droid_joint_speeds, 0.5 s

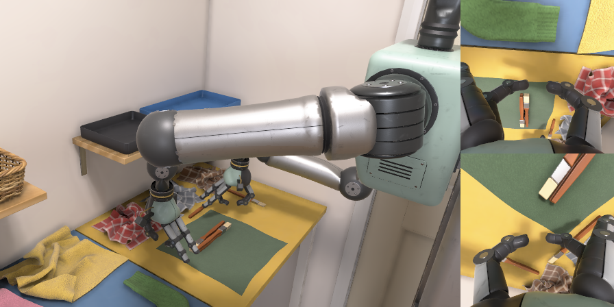R joints 12 -5 -6 90 -12 -99 -23, 541 -138 852, 5 3 -100, 75 66 6, 25, tips 0 -22 129, 23 98 133, 0 21 131, -23 103 129. L joints 78 31 -103 80 -69 -7 -41, 559 197 884, 0 -1 -100, 100 0 0, 26, tips 0 23 129, 23 -103 129, 0 -20 130, -23 -100 131. Torso joints 857. Base. Camera -24 854 1549, 47 -79 -41, -84 -54 8

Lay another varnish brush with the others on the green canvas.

[0.09, 0.01, 0.38, -0.10, -0.36, -0.04, -0.68, 0.80, 0.000, 0.000, 0.000, 0.000, 0.000, 0.000, 0.000, 0.000, 0.000, 0.000, 0.000, 0.000, 0.00, 0.00, 0.00, 0.00, 0.00, 0.00, 0.00, 0.79, 0.000, 0.000, 0.000, 0.000, 0.000, 0.000, 0.000, 0.000, 0.000, 0.000, 0.000, 0.000, 0.000, 0.000, 0.000, 0.000]
